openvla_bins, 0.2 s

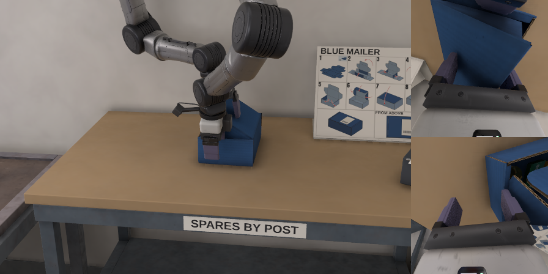R 25 21 1457, 6 80 59, 19 -59 78, 80. L 48 -64 1561, 22 92 31, -96 14 26, 81. Base. Camera 622, -1 -93 -36

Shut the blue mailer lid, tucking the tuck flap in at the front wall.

128 128 128 128 128 128 216 128 134 131 130 124 139 217 128 128 128
